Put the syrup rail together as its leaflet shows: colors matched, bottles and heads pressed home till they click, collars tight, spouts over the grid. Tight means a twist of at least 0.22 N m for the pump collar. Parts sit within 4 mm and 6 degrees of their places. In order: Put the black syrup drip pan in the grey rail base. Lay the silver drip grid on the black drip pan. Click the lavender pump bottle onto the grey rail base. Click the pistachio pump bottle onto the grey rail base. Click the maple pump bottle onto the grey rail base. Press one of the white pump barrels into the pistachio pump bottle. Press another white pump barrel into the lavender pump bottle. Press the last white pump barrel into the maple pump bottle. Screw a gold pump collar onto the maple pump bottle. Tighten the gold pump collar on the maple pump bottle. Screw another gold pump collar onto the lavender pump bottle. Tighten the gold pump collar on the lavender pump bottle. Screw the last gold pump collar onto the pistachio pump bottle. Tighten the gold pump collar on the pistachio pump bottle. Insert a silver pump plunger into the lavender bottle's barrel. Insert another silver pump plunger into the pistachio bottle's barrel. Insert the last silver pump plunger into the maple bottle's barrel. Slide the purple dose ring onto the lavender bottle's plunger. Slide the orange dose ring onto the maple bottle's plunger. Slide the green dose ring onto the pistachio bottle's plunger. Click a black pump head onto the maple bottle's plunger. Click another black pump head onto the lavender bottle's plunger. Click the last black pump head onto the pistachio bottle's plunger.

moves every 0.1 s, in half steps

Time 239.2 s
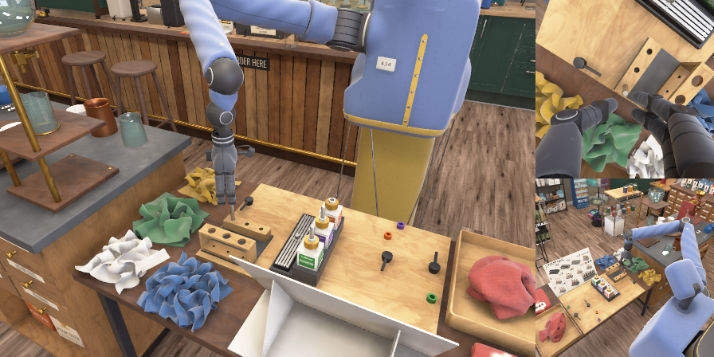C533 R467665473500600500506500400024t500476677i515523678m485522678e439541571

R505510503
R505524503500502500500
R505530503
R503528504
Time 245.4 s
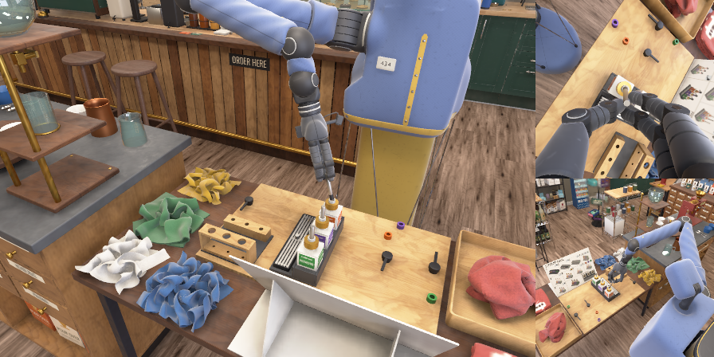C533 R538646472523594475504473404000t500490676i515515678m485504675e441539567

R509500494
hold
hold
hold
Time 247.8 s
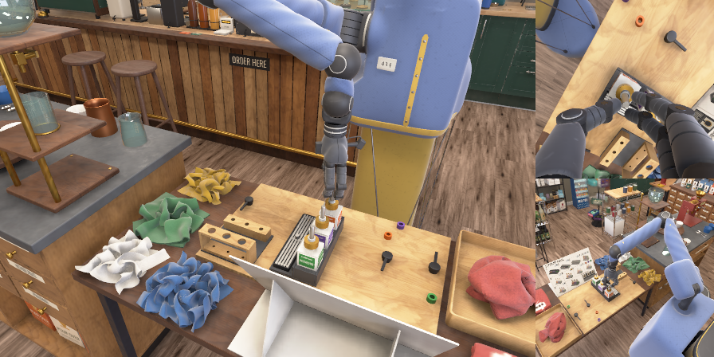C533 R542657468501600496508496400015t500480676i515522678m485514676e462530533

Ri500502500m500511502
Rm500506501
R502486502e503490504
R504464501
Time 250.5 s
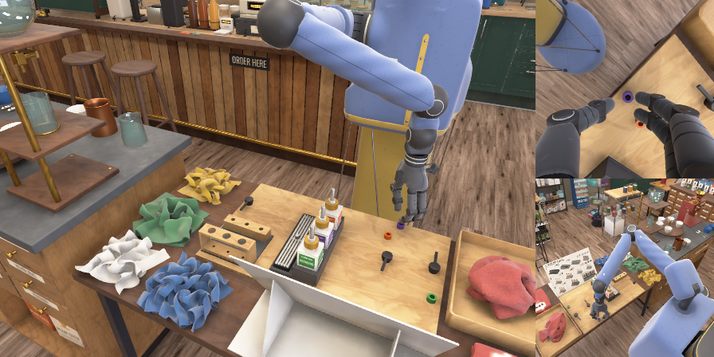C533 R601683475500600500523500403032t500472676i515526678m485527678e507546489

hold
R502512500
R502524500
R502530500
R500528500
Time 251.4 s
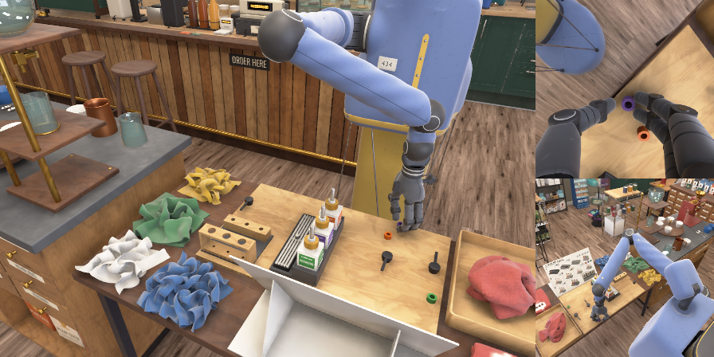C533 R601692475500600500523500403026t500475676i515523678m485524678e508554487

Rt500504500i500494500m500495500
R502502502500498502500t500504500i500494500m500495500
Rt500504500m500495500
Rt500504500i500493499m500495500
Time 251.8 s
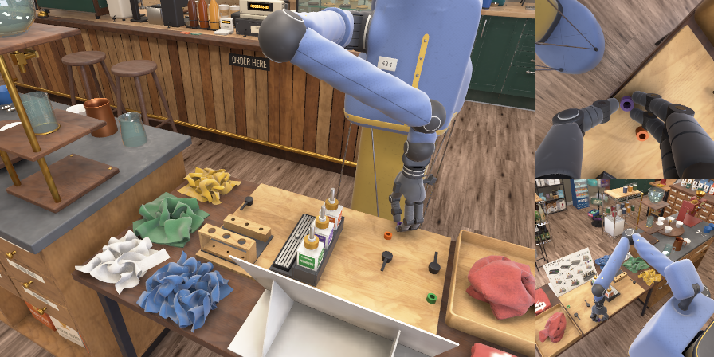C533 R601692474500600500524500403018t500480676i515521679m485519678e508554487

Rt500504500i500493499m500495500
Rt500504500m500495500
R501502506t500499500i500493499m500499500
Rt500501500i500497499m500499500
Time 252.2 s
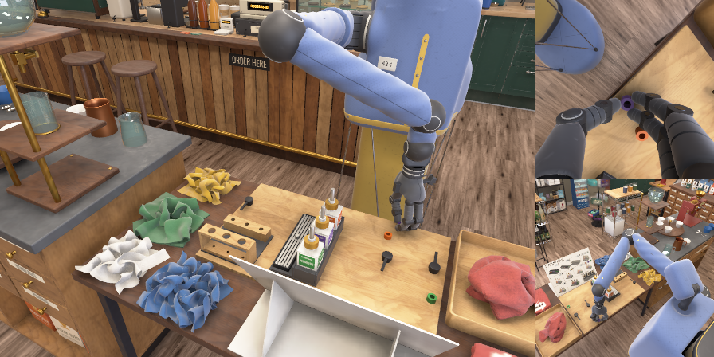C533 R601692474500600499524499403013t500482677i515520679m485515678e508554487

Rt500504499i500495498m500497499
Rt500508497i500493497m500495498
R500498502t500509496i500491497m500493497
R500476500e497476507
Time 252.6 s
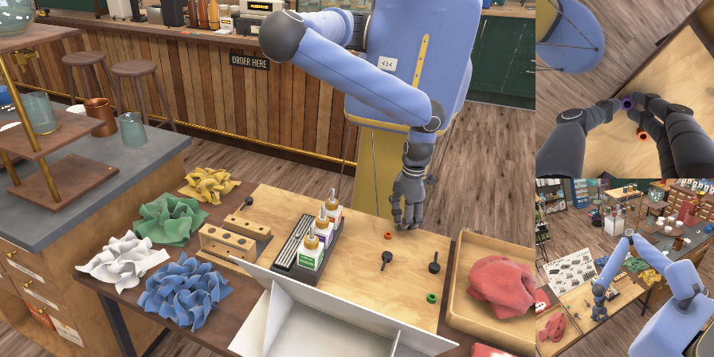C533 R601692475500600500524500403011t500484676i515519678m485514678e508554487

R493448497
R467422488
R439414479500500500500
R411418468e421436565
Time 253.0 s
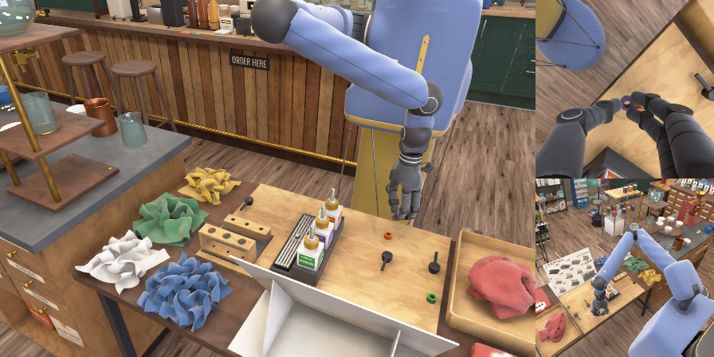C533 R594678472500600500524500403010t500484676i515519678m485513677e501543493

R399430462
R394434456498502500500
R395436458
R395432458e438458570
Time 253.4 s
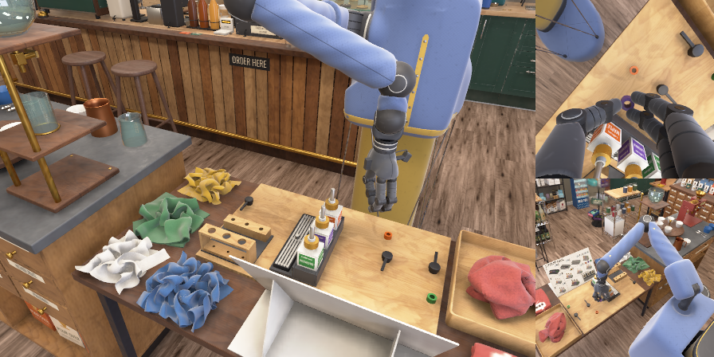C533 R572664463501600499523498403010t500484676i515519678m485513677e484533509

R395434460e449458566
R393434459e451464566
R395436460e455472563
R399440460498500500500e462474558
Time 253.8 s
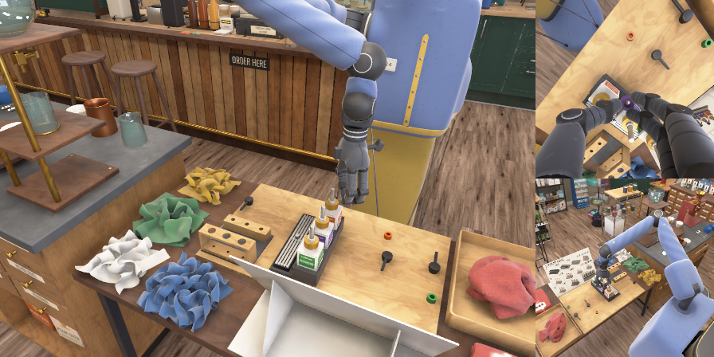C533 R549651455501600499523498403010t500484676i515519678m485513677e473524523

R406448462
R426472471
R450502481
R476518490
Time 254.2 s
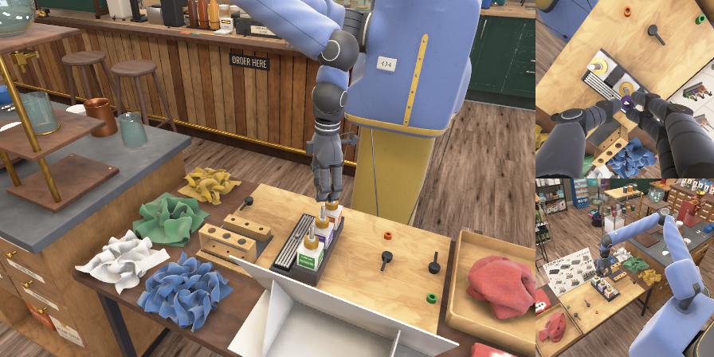C533 R533645448501600498523498403009t500484676i515519678m485512677e468523530

R493518497
hold
R502500502498500502500i500491497m500497500
hold
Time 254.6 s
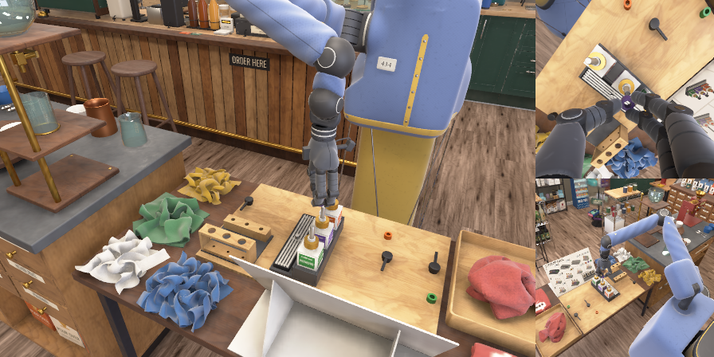C533 R531648448501600498523498403009t500484676i515519678m485512677e468524530

hold
Rt500506498i500492497m500498499
Rt500504499i500493498m500499499
R504498501
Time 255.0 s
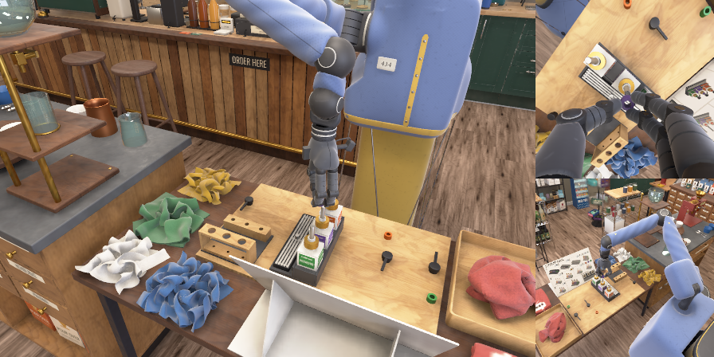C533 R531648448500600497523497403010t500484676i515519678m485513678e468524530

hold
Rt500506498
hold
hold
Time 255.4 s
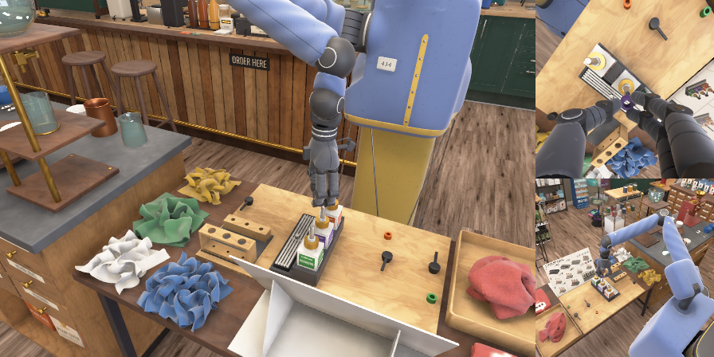C533 R532648448500600497523497403010t500484676i515519678m485513678e468524529

R507498503m500497499
R513500504498500500500
R515500503t500506498
R513500502i500492497
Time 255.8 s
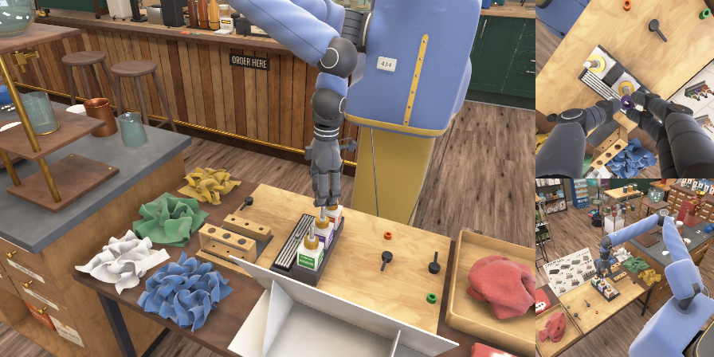C533 R533648448500600497523497403010t500484676i515519679m485513678e468524529

R511500502t500507497
R509502502
R506502501
R504504499
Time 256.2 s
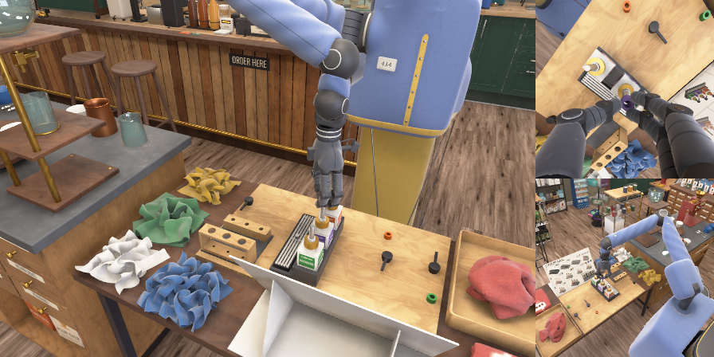C533 R534649448500600497523497403010t500484676i515519678m485513678e468525528

R502506500
R502506502i500491497m500496498e498504500
R502506502t500507497e498504500
R504506501e498506498
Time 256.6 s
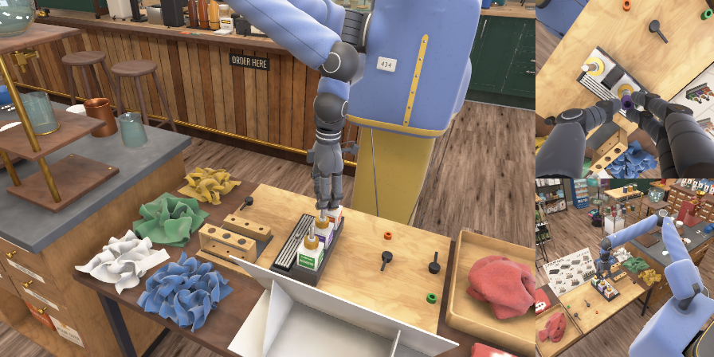C533 R534651448500600497523497403009t500484676i515519678m485513677e468525528

hold
hold
R502498502
hold
R502500502
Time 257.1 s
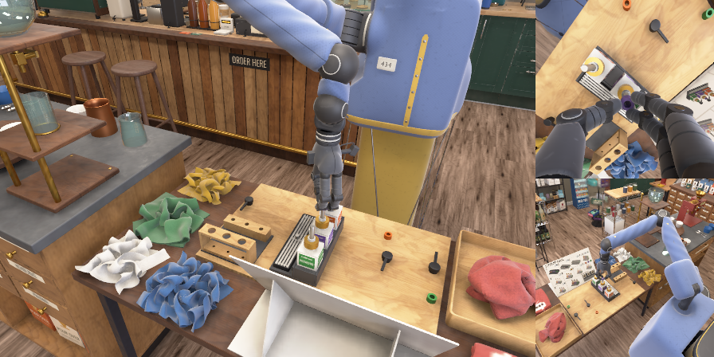C533 R534652448500600497523497403009t500484676i515519678m485513677e468526528

R502512502
R502528502
R502534502
R502530500
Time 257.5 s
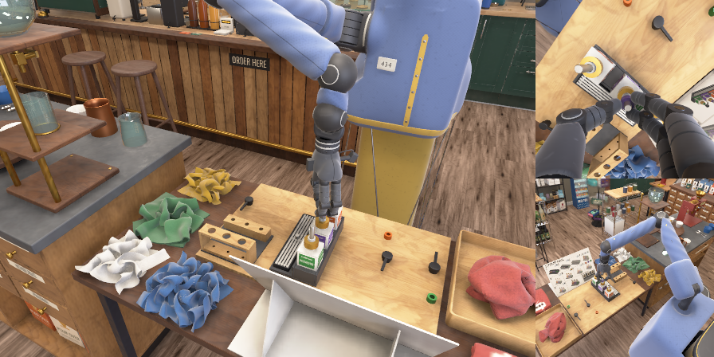C533 R534658448500600497523497403009t500484676i515519678m485513677e468529526

R504516499498500500500
R504504501
hold
R502498502
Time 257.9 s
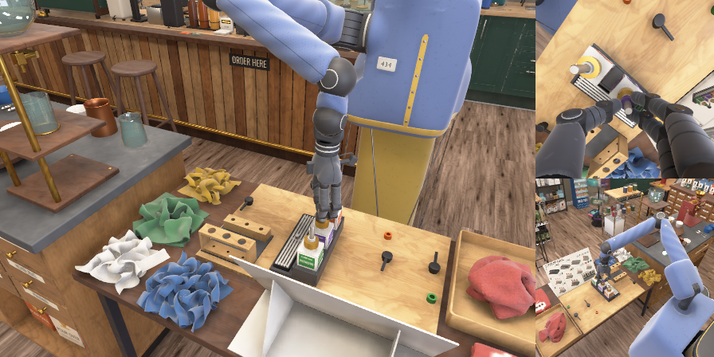C533 R534659448500600496523496403009t500484676i515519678m485513677e468531526

hold
hold
Rt500506498i500493498m500498500
R502498502t500502499i500498499m500499500
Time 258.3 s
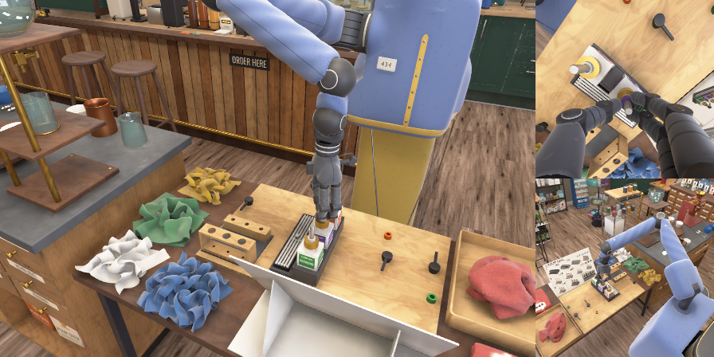C533 R534660448500600496523496403010t500484676i515519679m485513677e467531526

Rt500499500i500501500m500501500
Rt500498500i500502500m500502500
Rt500497500i500503500m500503500
Rt500496500i500504500m500505500
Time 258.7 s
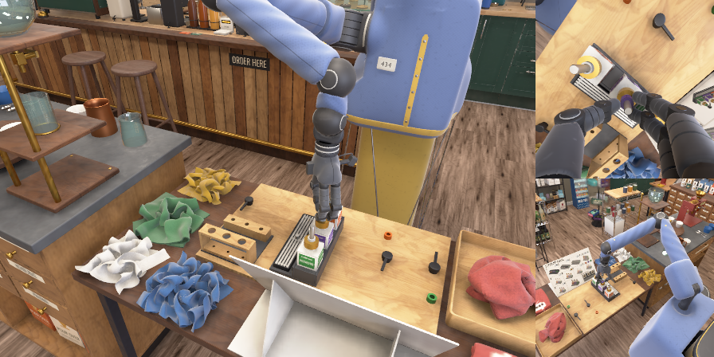C533 R534660448500600496523496403015t500481676i515522679m485516678e467531526

Rt500492500i500506499m500510500
Ri500503499
hold
R504494499
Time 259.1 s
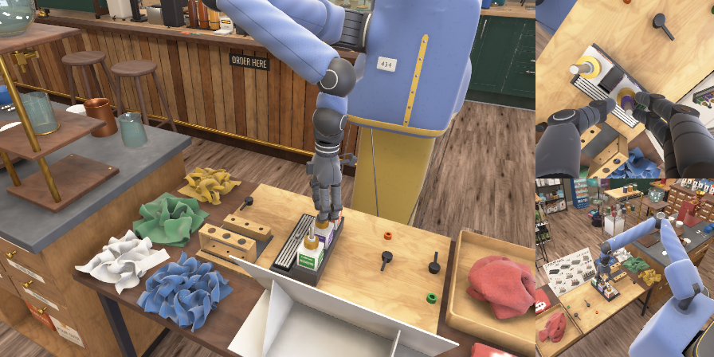C533 R534660448500600496523496403029t500474676i515526678m485525678e467531526

R504472501e503484506
R509450502e504470511
R524438508e510466508
R545446512502500500500e518472497
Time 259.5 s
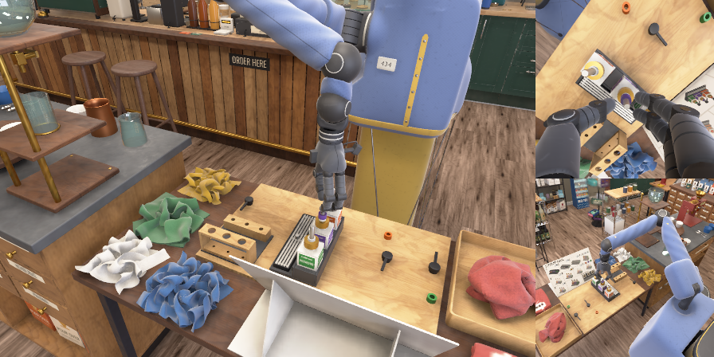C533 R537650449500600496523496403029t500473676i515525678m485525678e469525528

R573482519e528492475
R596520525t500498500i500501500m500502500e536512453
R603554528502500502500
R603568528504500499500
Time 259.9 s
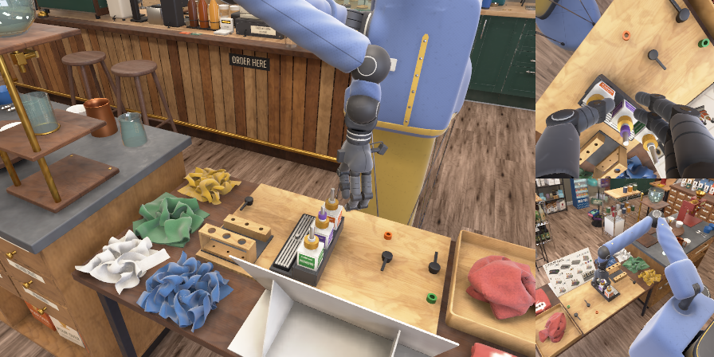C533 R556656454500600498523498403032t500472676i515526678m485526678e477526519

R603578530
R601578530502500500500e554554429
R599578529e560554430
R596576527e561558434
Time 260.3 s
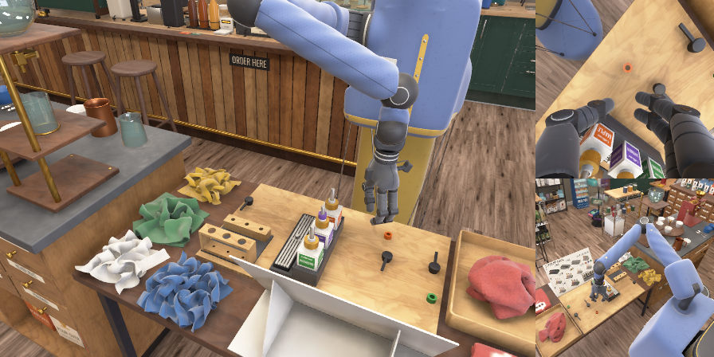C533 R577673460499600499523499403033t500472676i515526678m485527678e489537503

R577560522e546552451
R556542516502500498500e534542465
R535526512e519528480
R524516508
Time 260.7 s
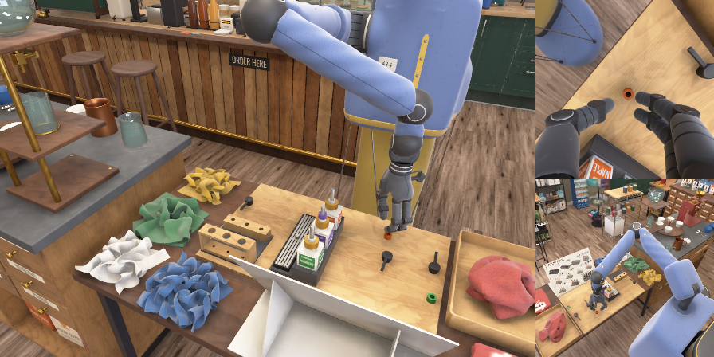C533 R587682463500600500523500403033t500472676i515526678m485527678e497545495

R511506502
R504500501
hold
hold
hold
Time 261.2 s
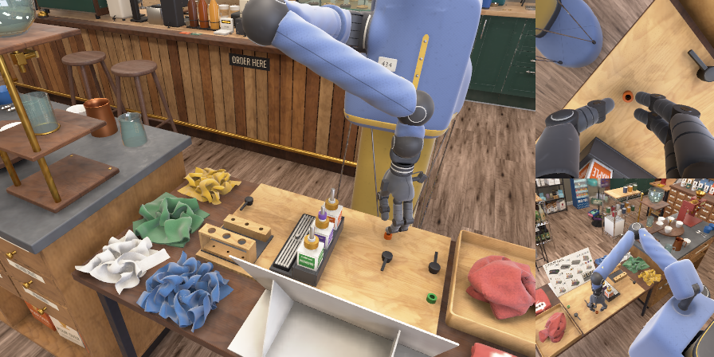C533 R588682463501600500523500403033t500472676i515526678m485527678e498546494

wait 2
R504512499
R504524497500500502500
R502532498
R502530500
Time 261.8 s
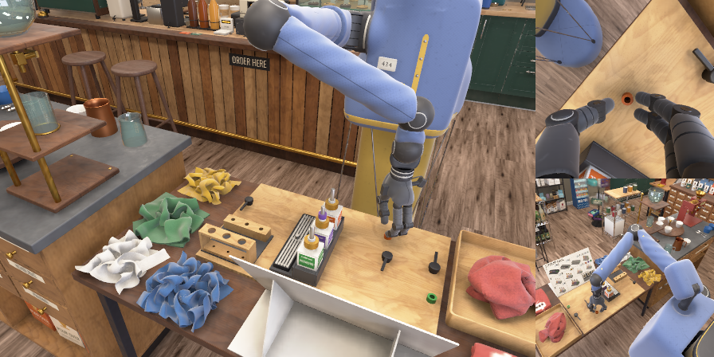C533 R588687463500600501523501403033t500472676i515526678m485527678e499549493

R502528502498500500500
R502522502t500503500i500496500m500497500
R502516502t500504500m500496500
Ri500496500
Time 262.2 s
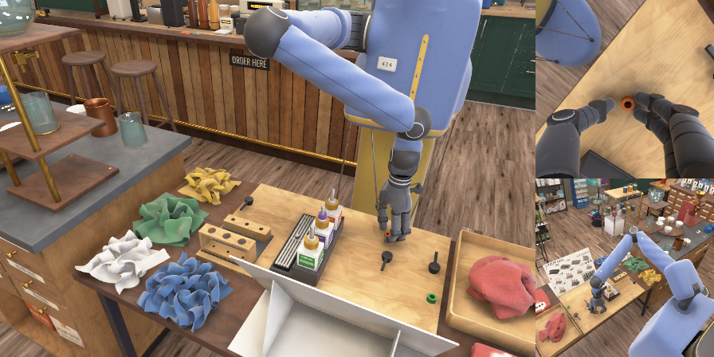C533 R588692463500600500523500403028t500474676i515524678m485525678e499553492

Rt500504500i500496500m500496500
R502500502i500496500m500496500
Rt500504500i500496500m500496500
R502500502t500504500i500495500m500496500
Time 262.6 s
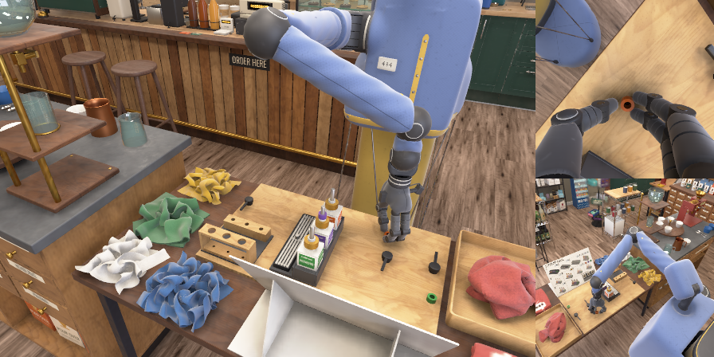C533 R588692463500600500523500403020t500478676i515522678m485520678e499553492

Rm500496500
Rt500504501i500495500m500496501
Rt500504501i500494500m500496501
Rt500504500m500495500
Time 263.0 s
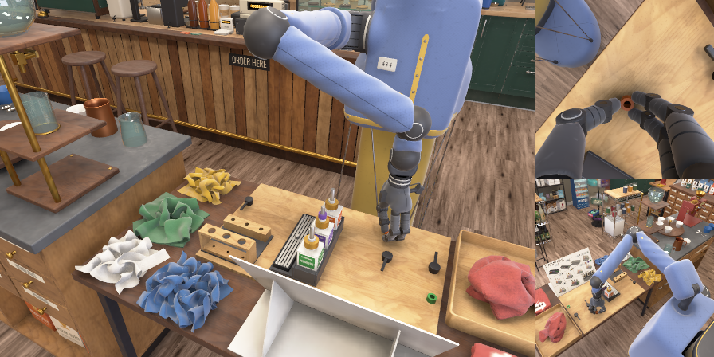C533 R588692463500600499523499403014t500482677i515520679m485516679e499553492

Rt500501499i500493499m500494499
Rt500504498i500495498m500497498
Rt500507497i500493497m500496498
Rt500510496i500491496m500495497
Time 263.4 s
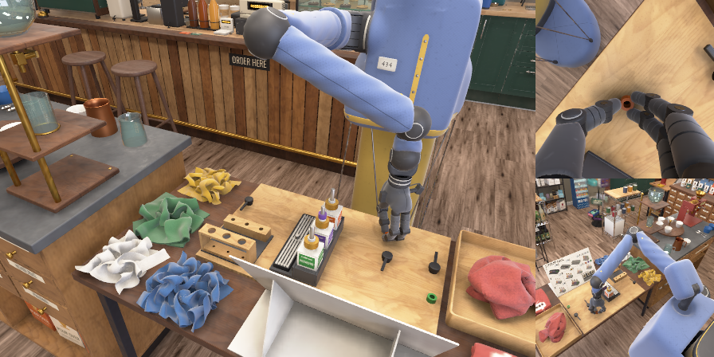C533 R588692463500600499523499403011t500483676i515519678m485514678e499553492

R501498504i500492497m500494498
R500476502e503478504
R496448501
R476418502
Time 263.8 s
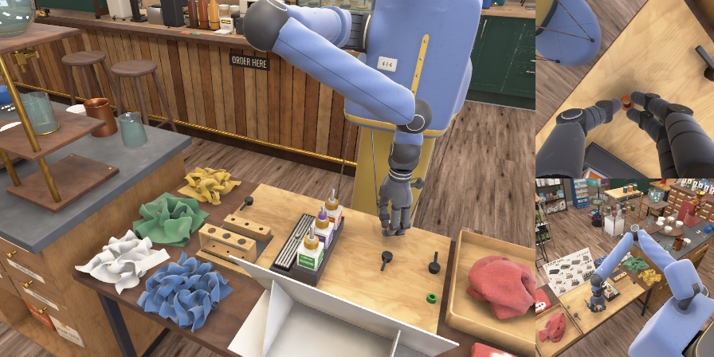C533 R587685463500600500523500403010t500483676i515518678m485514678e498549493

R452404507e449432552
R428402509e433426569
R416406509500500500500
R408410511
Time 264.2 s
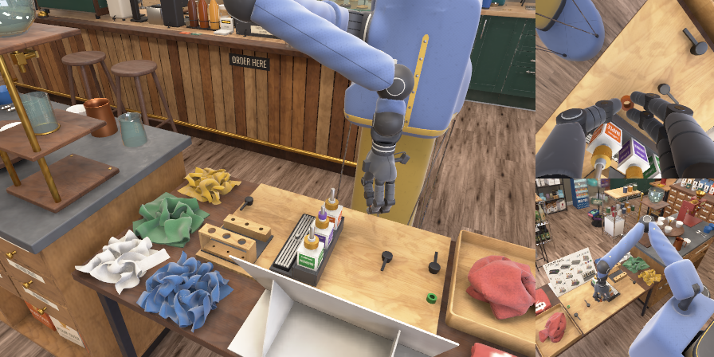C533 R572665465500600499523498403010t500483676i515518678m485514678e486534507

R408412511
R406410511500500502500e435444591
R410412510e442444592
R416426509498500500500e449458587
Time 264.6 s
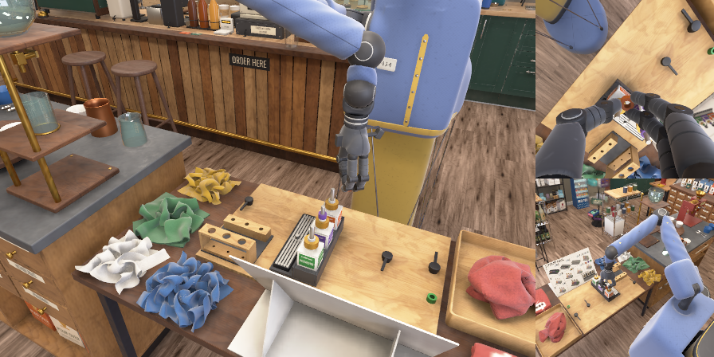C533 R552647467501600498524498403010t500483676i515518678m485514678e472522526

R426450507
R446486506
R466514502
R484526501
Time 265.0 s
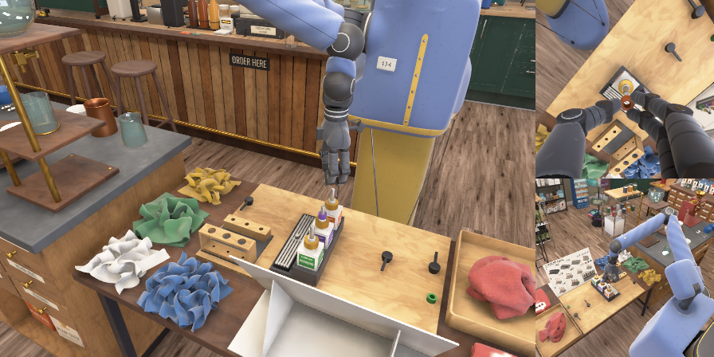C533 R541646468501600497524497403010t500483676i515518678m485514678e464521536

R496520501
R502508502
hold
R502498502
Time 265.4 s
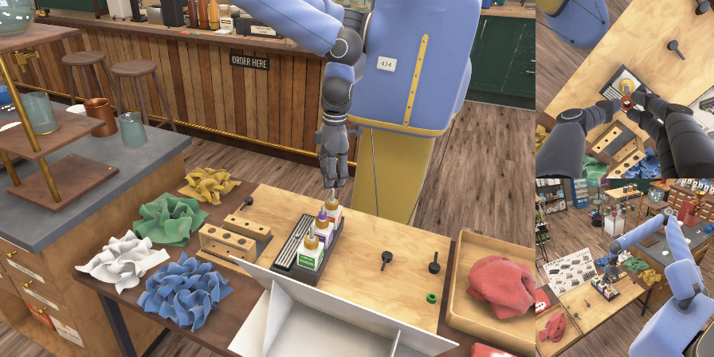C533 R541648468500600498524497403010t500483676i515518678m485514678e464523536

hold
hold
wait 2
R509498502498500502500
R515498503496502503500
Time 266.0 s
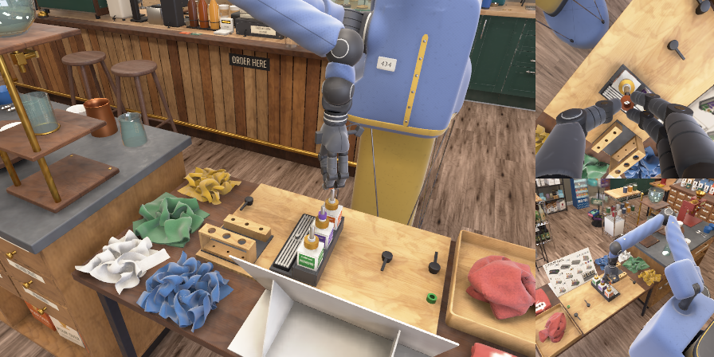C533 R541648468500600497524497403010t500483676i515518678m485514678e464523535

R517500503
R513500504498500500500
R511502502
R509502502
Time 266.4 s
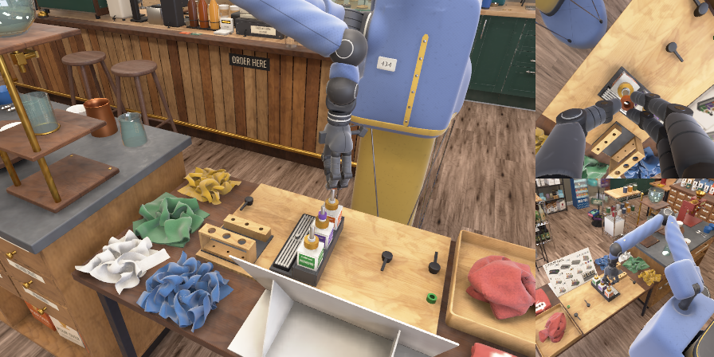C533 R543649468499600495523496403010t500483676i515518678m485514678e465523534

R506504501
R502504502
R502506502
R502506502
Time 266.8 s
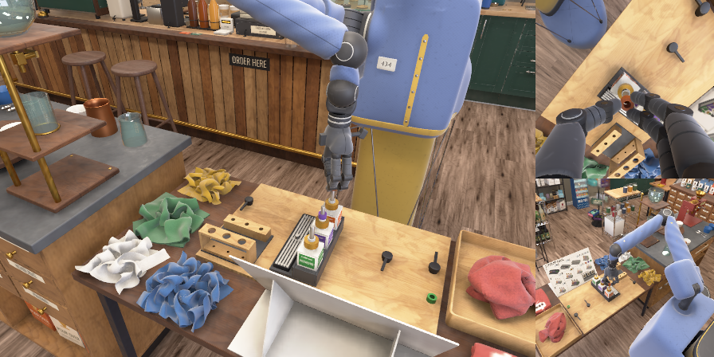C533 R544650468499600495523496403010t500483676i515518678m485514678e465524533

R502506502
R502506500
hold
hold
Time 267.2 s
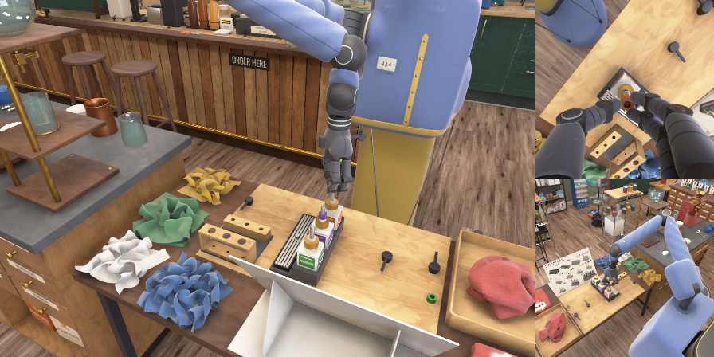C533 R543652468499600496523496403010t500483676i515518678m485514678e465525533

hold
R504512501e499508496
R502528502e498518490
R502536502e496524489
R502532502
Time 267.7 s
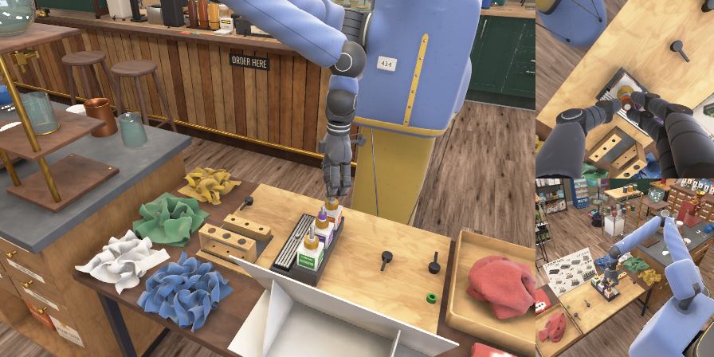C533 R543657468499600496523496403010t500483676i515518678m485514678e465527531

R504520501
hold
R502496502
hold
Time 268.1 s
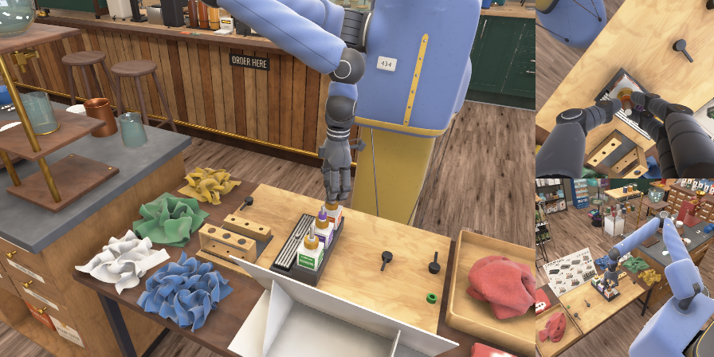C533 R544659468499600496523496403010t500483676i515518678m485514678e465529530

hold
hold
R502500500t500504499i500496499m500497499
Rt500501500i500499500m500499500
Rt500498500i500502500m500502500
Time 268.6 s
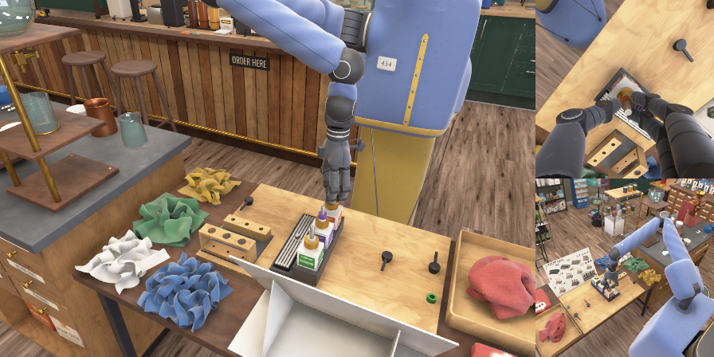C533 R543660468499600495523496403012t500483677i515519678m485514678e465529530

R504498501t500497500i500503500m500503500
Rt500496500i500504500m500504500
Rt500492500i500508500m500511500
Ri500505500m500509500
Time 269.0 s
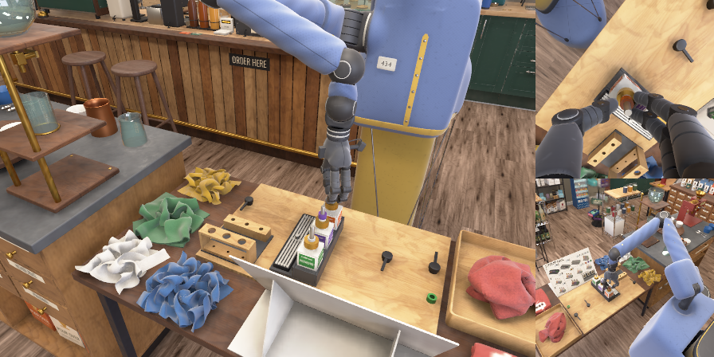C533 R544660468499600495523496403025t500476676i515525678m485521678e465529530

Ri500502500
R502494502
R502474502
R506452499500496500500
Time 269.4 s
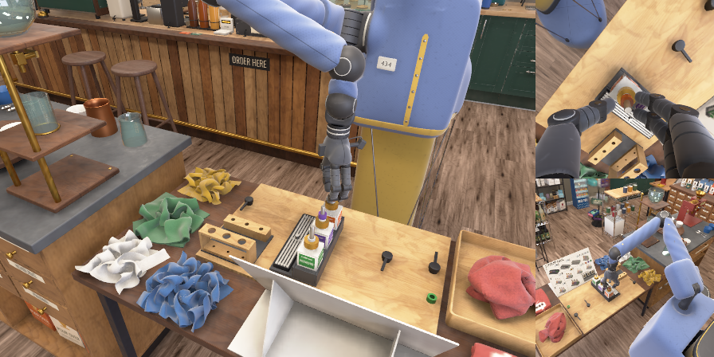C533 R544657468499600495523496403030t500473676i515526678m485525678e465529531

R516432487500486502500e514458510
R528428475502472502500e530452497
R544448453502452502500e546462471
R558474439503432504500t500499500i500501500m500501500e557478447
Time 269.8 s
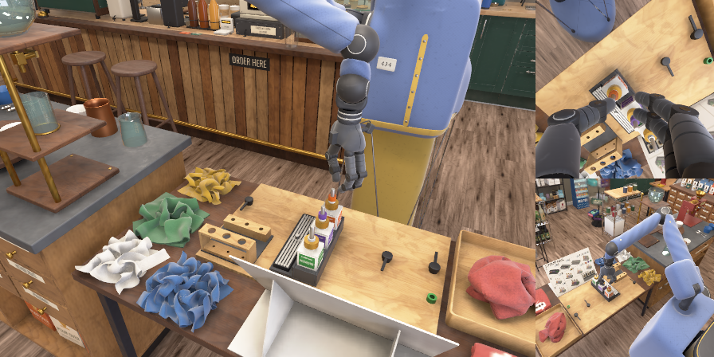C533 R550645461500600496548497412030t500473676i515526678m485526678e471519529

R566506427503422504500e570494428
R573528422501416504500e577508419
R573542422500414502500e579516418
R573550423500412502500e583520420
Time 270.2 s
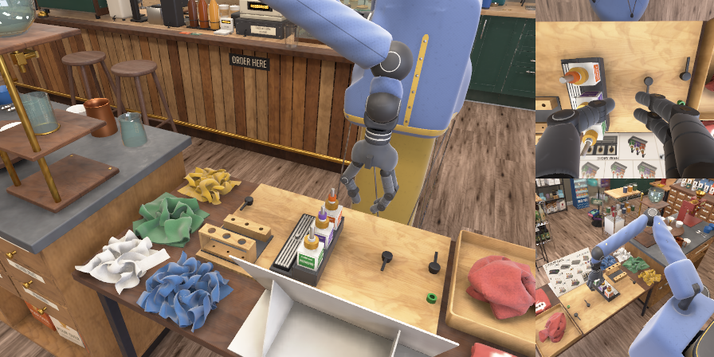C533 R564651445499600498590500456032t500472676i515526678m485526678e488519513

R571554424500414502500e586524423
R573558422500414502500e594528424
R571558422498414502500e593526432
R571558424498414500500e596530436
